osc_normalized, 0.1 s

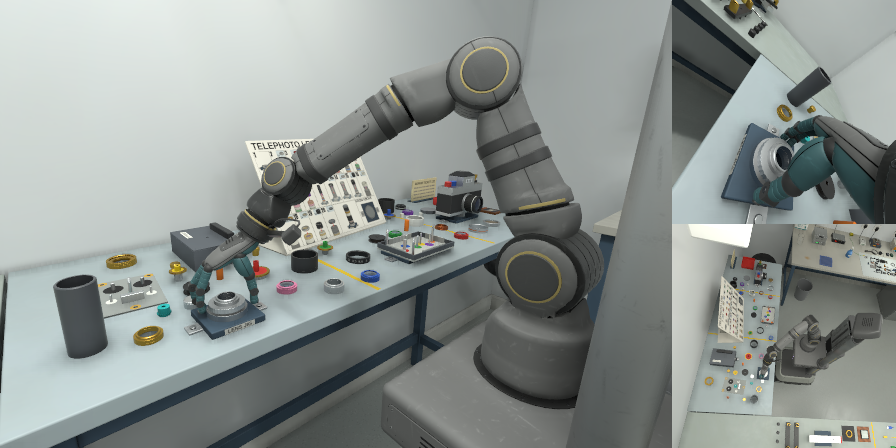R 417 294 32, 1 -2 -100, 37 93 -2, 69, tips 13 -2 105, 20 80 105, 6 80 105. Base. Camera -101 502 314, 74 -62 -27, -64 -77 2

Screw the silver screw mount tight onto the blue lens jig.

[0.000, 0.000, -0.004, 0.004, -0.001, 0.323, -0.71, 0.000, 0.000, 0.000, 0.000, 0.000, 0.000, 0.000, 0.000, 0.000, 0.000, 0.000, 0.000]
